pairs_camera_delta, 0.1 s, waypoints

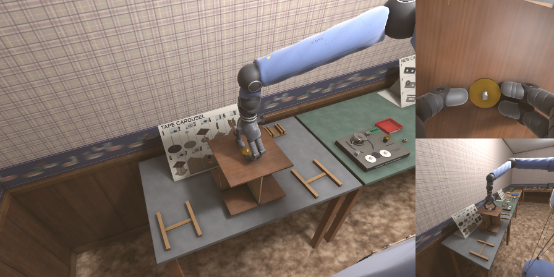R 165 56 1036, 8 72 69, 49 57 -66, 45, tips 0 -36 159, 15 32 159, -15 32 160. Base. Camera 1017, -8 -72 -68

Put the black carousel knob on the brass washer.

position x=+0 y=-2 z=-1 grip=+2 thumb thumb_x=+0 thumb_y=+0 thumb_z=+0 index index_x=+0 index_y=+2 index_z=+2 middle middle_x=+0 middle_y=+2 middle_z=+2 | base forward=+0 left=+0 turn_left=+0.0
